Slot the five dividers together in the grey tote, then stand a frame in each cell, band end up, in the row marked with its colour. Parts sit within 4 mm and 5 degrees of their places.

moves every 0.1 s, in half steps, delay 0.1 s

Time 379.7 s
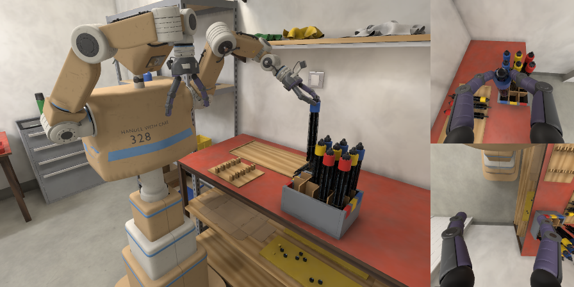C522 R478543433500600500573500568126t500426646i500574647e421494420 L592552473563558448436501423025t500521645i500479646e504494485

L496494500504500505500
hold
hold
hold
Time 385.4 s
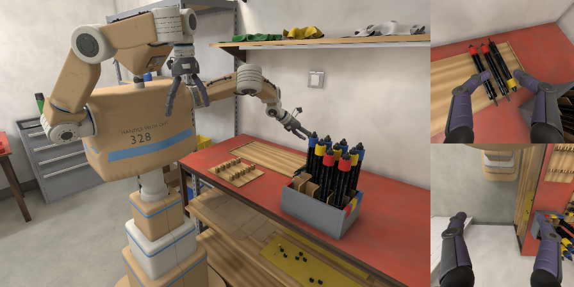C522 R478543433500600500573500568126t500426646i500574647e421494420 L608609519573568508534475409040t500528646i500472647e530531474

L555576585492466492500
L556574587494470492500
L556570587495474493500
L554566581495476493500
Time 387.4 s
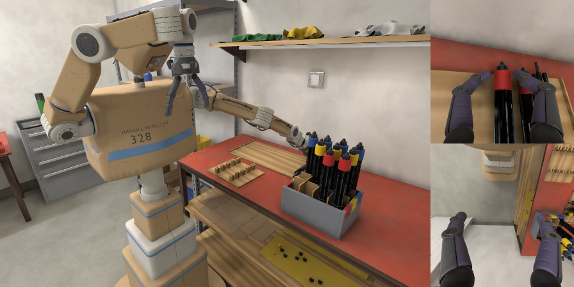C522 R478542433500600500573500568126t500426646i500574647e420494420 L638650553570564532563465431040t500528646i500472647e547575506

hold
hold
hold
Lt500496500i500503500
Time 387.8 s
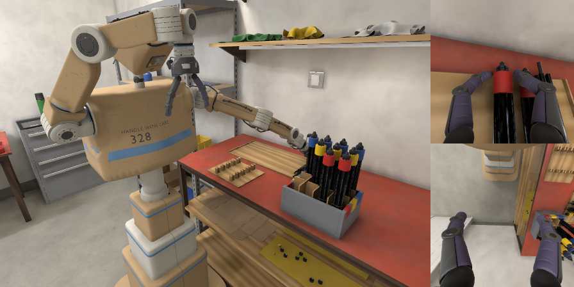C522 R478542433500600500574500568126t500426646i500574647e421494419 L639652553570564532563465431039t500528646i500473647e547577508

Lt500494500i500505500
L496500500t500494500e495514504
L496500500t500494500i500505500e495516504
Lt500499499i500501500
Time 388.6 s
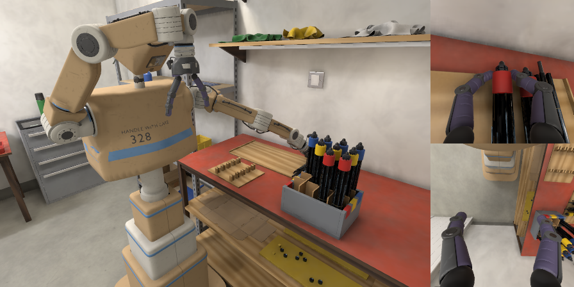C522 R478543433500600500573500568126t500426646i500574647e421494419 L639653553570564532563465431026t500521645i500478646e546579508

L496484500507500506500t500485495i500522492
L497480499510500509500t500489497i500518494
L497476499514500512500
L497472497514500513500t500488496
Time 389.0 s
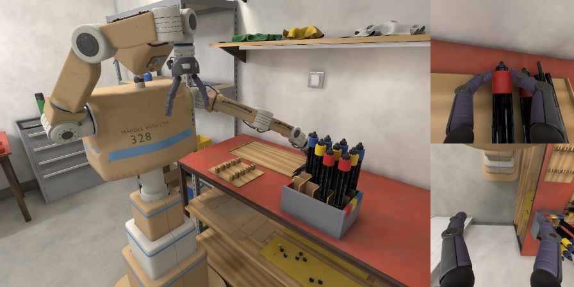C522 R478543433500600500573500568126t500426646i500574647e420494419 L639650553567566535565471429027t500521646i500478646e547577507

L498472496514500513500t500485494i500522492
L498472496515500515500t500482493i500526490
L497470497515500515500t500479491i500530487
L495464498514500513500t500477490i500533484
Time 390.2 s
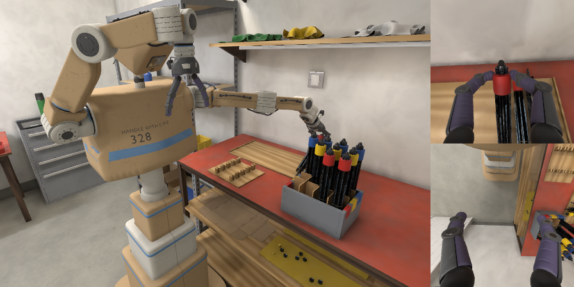C522 R478543433500600500574500568126t500426646i500574647e420494420 L636616549552571547568500426025t500520645i500478646e548555497

L464388472497500503500
L459392465496500506500
L458398461496498506500
L458408463492498508500
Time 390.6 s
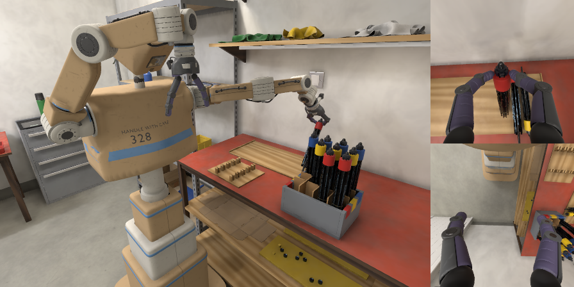C522 R478543433500600500574500568126t500426646i500574647e420494420 L629594543550574546567500426025t500520645i500478646e544540489

L465424469491500510500e480434504
L474444479491500510500
L484464487492500508500
L491480495
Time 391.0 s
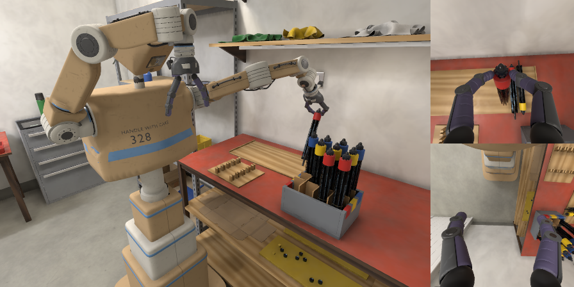C522 R478543433500600500574500568126t500426646i500574647e421494420 L623581537546579542568500426025t500520645i500478646e539527488

L495490498499500503500
hold
hold
hold
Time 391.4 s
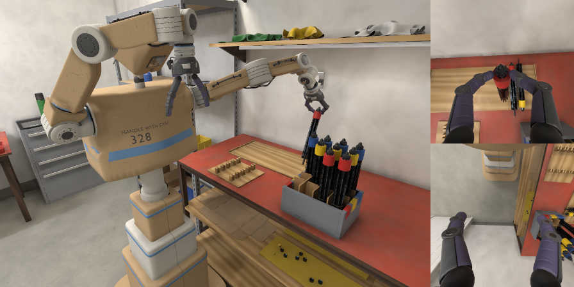C522 R478543433500600500573500568126t500426646i500574647e421494419 L623580537544580541568501426025t500520645i500478646e539525489

hold
B500497500
B501489500
B501477500
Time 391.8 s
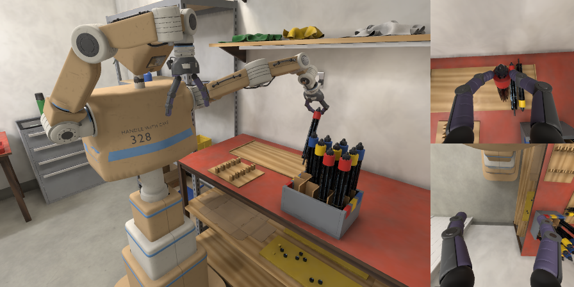C522 R478543433500600500573500568126t500426646i500574647e420494419 L623580537544580541568500426025t500520645i500478646e538525489

B502464500
B503453500
B503445500
L496498502 B503438501
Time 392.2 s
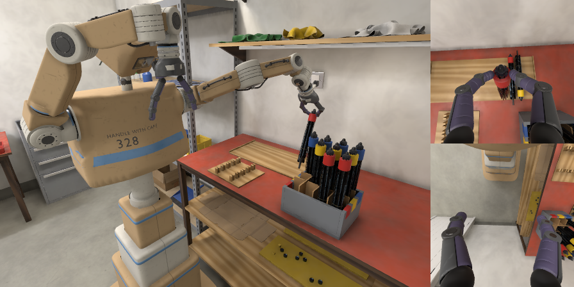C522 R466542420500600500574500568126t500426646i500574647e410494409 L612579525545580541567500426025t500520645i500478646e529525478

B504432501
B504432500
B504433500
B504434500
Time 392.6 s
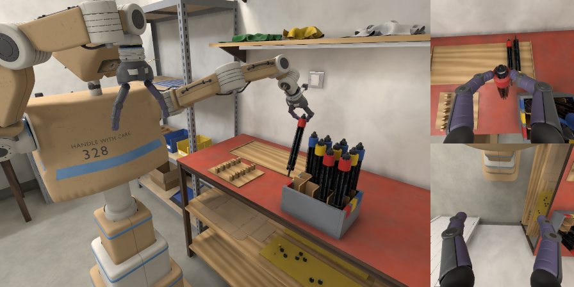C522 R448542401500600500573500568126t500426646i500574647e393494391 L593579506544580541568501426025t500520645i500478646e511525461

B504440500
B503448500
B502459500
L500500506498500501500 B501470500
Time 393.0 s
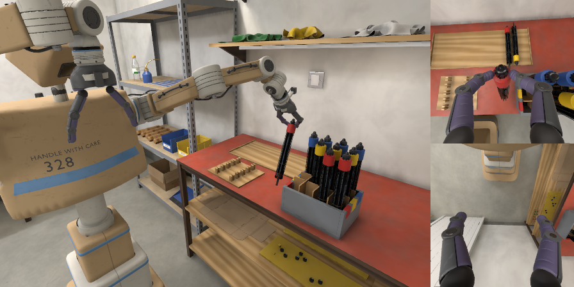C522 R431543384500600500573500568126t500426646i500574647e376495373 L576579489544580541568501426025t500520645i500478646e494525443

L497498503 B501483500
hold
hold
hold
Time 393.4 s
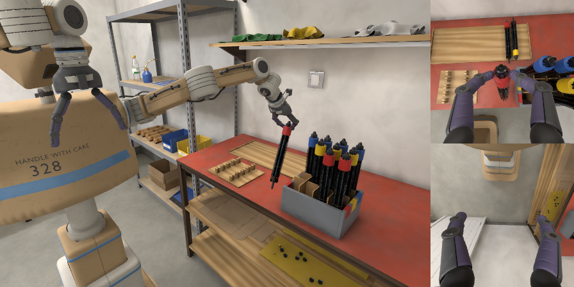C522 R427543380500600500573500568126t500426646i500574647e370495367 L572580485544580541568500426025t500520645i500478646e488525437

hold
hold
hold
hold
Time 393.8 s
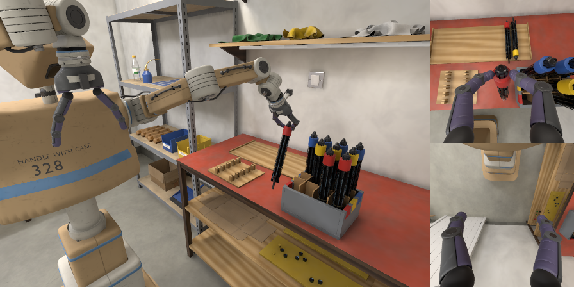C522 R427542380500600500573500568126t500426646i500574647e370494367 L572580485544580541568500426025t500520645i500478646e488525437

hold
L497492497500502500500
L495488493502504499500
L493480488501510497500
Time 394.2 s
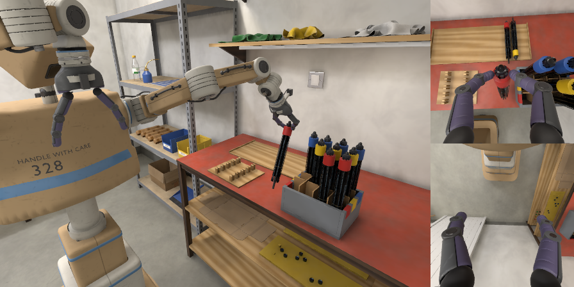C522 R427543380500600500573500568126t500426646i500574647e370494367 L572579485545580541567500426025t500520645i500478646e488525437

L492472482503516497500
L493460473504522494500
L494454466504528494500
L493448462505532491500
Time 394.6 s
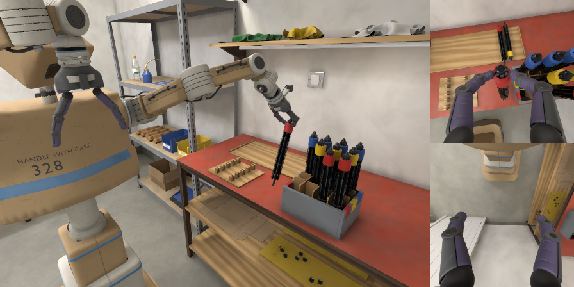C522 R427543380500600500573500568126t500426646i500574647e370494367 L572574480552577537557500418025t500520645i500478646e485524433

L494444459504534490500
L493446457504534490500
L497448458504534490500
R496498500 L498452455505534487500
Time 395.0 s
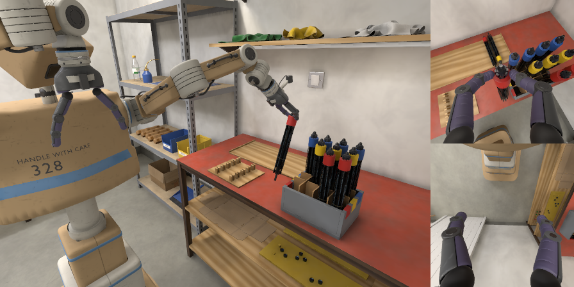C522 R427543380500600500573500568126t500426646i500574647e370494367 L572564471565572525536500407025t500520645i500478646e479520428

L500456454505532485500
L504462453504532483500
L509466449502532480500
L511474448501530478500
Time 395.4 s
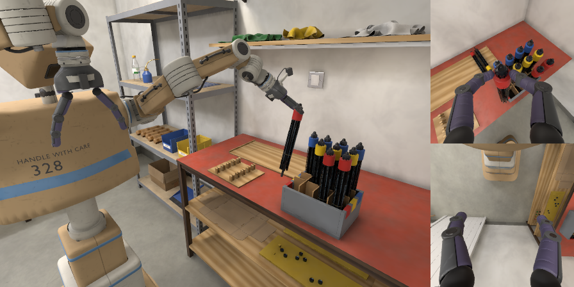C522 R427542380500600500573500568126t500426646i500574647e370494367 L573556461576564511514500401025t500520645i500478646e475518425

L512480447501528478500
L515486448499524477500
L518490449499522477500
L514494457498520479500e500516489
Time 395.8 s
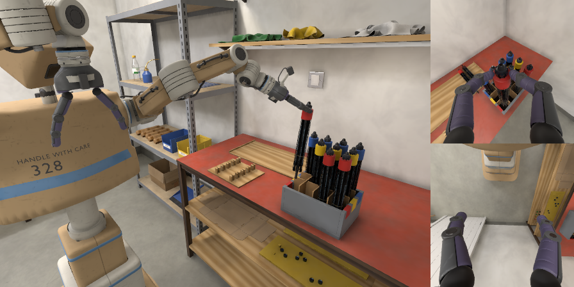C522 R427542380500600500573500568126t500426646i500574647e370495367 L577552450586550496495500400025t500520645i500478646e473520421

L511496465499516481500e501514493
L506494478499510487500
L503496486500506494500
L500494494498502496500
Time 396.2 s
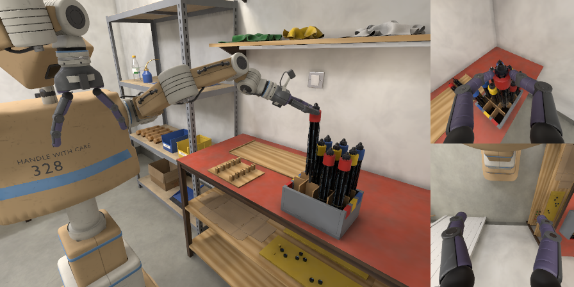C522 R427543380500600500573500568126t500426646i500574647e370495367 L580552443590541487485500401025t500520645i500478646e472523419

L497496499
hold
hold
hold
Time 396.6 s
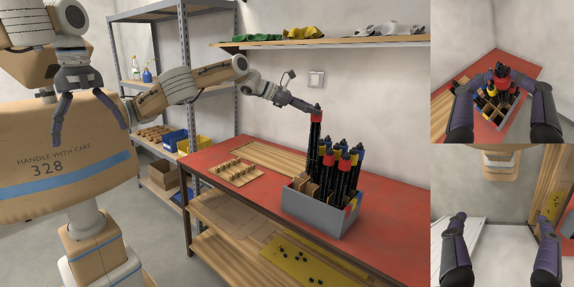C522 R427542380500600500573500568126t500426646i500574647e370495367 L580552442591540486485500401025t500520645i500478646e473523419

hold
hold
hold
hold
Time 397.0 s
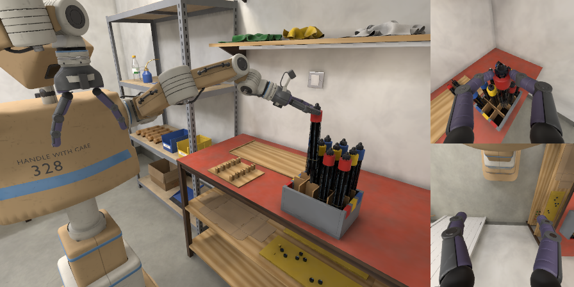C522 R427542380500600500573500568126t500426646i500574647e370495367 L580552442591540486485500401025t500520645i500478646e473523419

hold
L500502500503500501500
L502514499502500504500
L506534500502500506500
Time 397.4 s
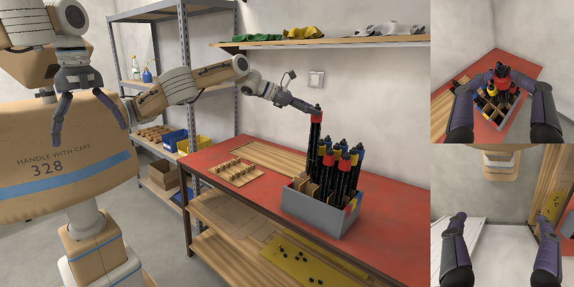C522 R427542380500600500573500568126t500426646i500574647e370495367 L581553442590541486485501401025t500520645i500478646e473524419

L506552500502500506500
L502570499502500504500
L498584501
L496588500e510554487
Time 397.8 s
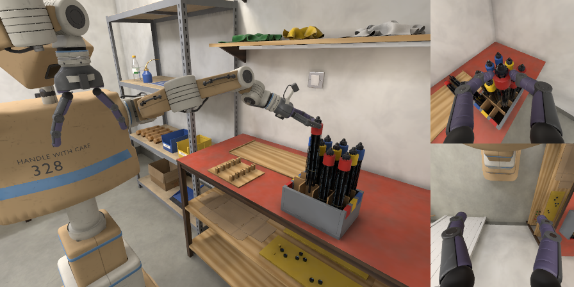C522 R427542380500600500573500568126t500426646i500574647e370495367 L582565442589544487485501401025t500520645i500478646e475529419

L494584502e509552490
L494566500e508544492
L496552502e505536496
L496536500
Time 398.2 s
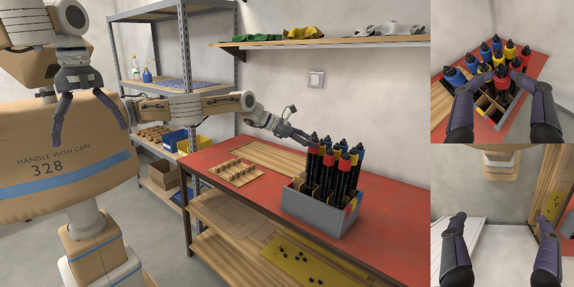C522 R427543380500600500573500568126t500426646i500574647e370494367 L582582442589544487485501401025t500520645i500478646e477539416

L496522500
L496510500
L496504502
hold
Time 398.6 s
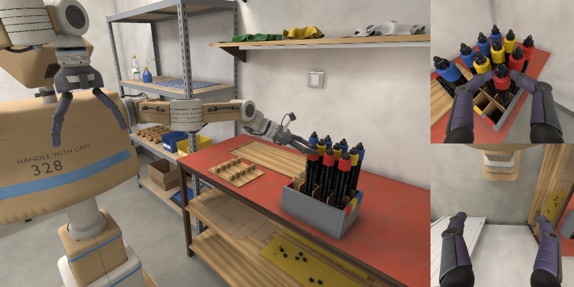C522 R427542380500600500573500568126t500426646i500574647e370494367 L582587442589544487485501401025t500520645i500478646e477543415

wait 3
L497498499t500487495i500521492
L497500499t500501500i500501500
L496498500t500502500i500498500
Lt500503500i500496500
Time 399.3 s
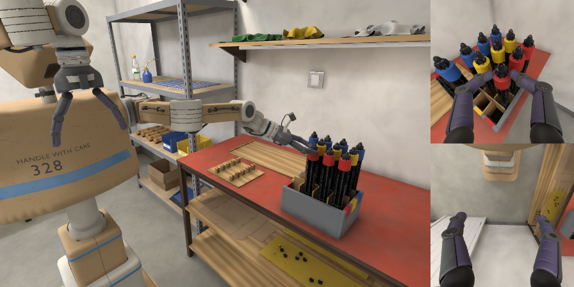C522 R427542380500600500573500568126t500426646i500574647e370494367 L582587442589544487485501401027t500522645i500478646e477544415

L496494502t500503500i500496500
hold
Lt500503500
hold
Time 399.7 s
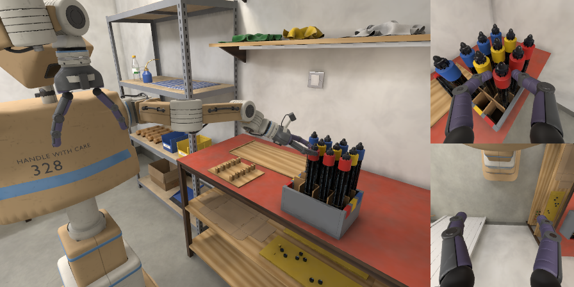C522 R427543380500600500573500568126t500426646i500574647e370494367 L582587442589544487485501401035t500525645i500474646e477544416

Lt500502500
Li500499501
hold
L486484502t500501501
L469470504
L455458511498500501500
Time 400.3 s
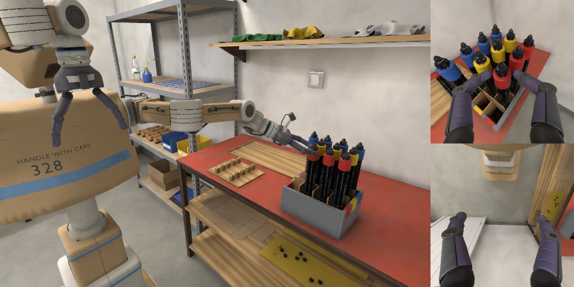C522 R427543380500600500573500568126t500426646i500574647e370494367 L582587443589544487485501401039t500528646i500472647e477543415

L449456517497498503500
L452464531494494507500e493462505
L460480545491488510500e504460516
L474510563487480514500
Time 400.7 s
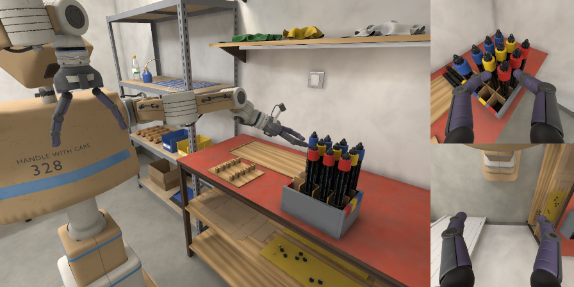C522 R427542380500600500573500568126t500426646i500574647e370494367 L573579446588545488487499401040t500529646i500472647e473537414

L491538576484474518500
L503560584485470515500
L507574584486466513500
L507576579487466510500
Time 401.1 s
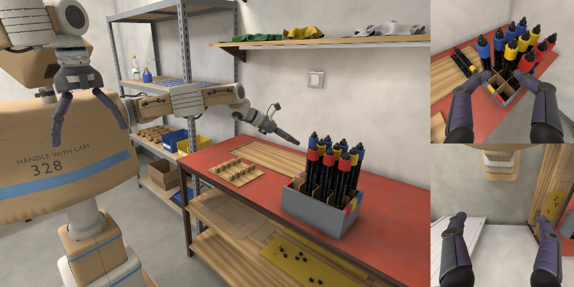C522 R427542380500600500573500568126t500426646i500574647e370495367 L571586461584554497504488401040t500529646i500472647e479535420

L507578578486466508500
L507580578487466505500e533544532
L505584574487466505500
L503586573484466504500
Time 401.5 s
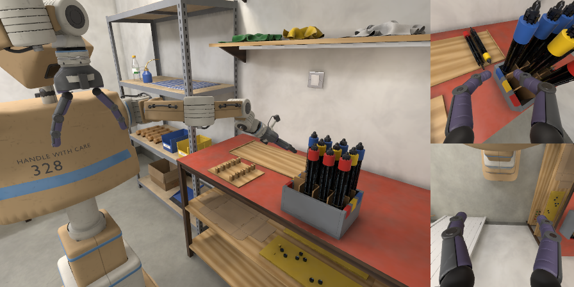C522 R427542380500600500573500568126t500426646i500574647e370494367 L573603477580559511528480406040t500529646i500472647e486544425

L502588571484466504500
L500588567486466502500
L499592565485466500500
L497586560487470499500e522548552
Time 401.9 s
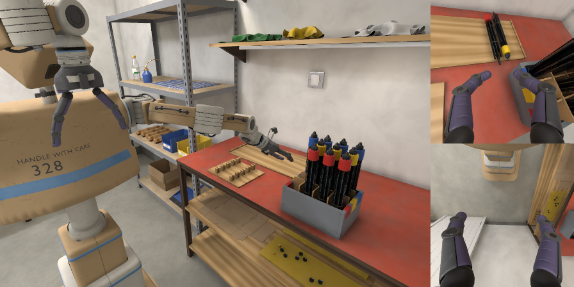C522 R427542380500600500573500568126t500426646i500574647e370495367 L574622492574564523550471418040t500529646i500472647e492554434

L497574549488474498500
L495546530493482499500
hold
hold
